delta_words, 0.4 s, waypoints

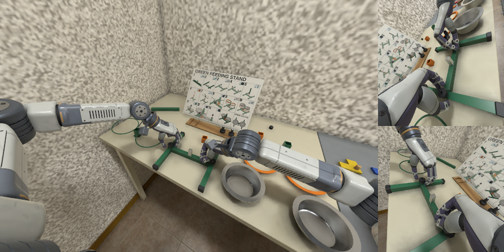R 64 463 349, -33 94 -8, -26 -1 96, 0, tips 15 41 125, 24 50 125, 6 48 123, -10 41 61, -21 40 55. L -89 460 434, -1 100 -1, -98 -1 -22, 38, tips 15 -20 125, 24 -73 125, 6 -73 125, -10 -41 66, -22 -39 60. Base. Head 14 39. Camera 1352, 0 62 78, 100 0 0

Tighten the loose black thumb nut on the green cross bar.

R right 1 down 8 near 1 tipnear 1t501503498i499498499m500500501r500499500l500500501 L right 1 ccw 30 open 1t500500500i500500500m500500500r500500500l500501500 B500500500
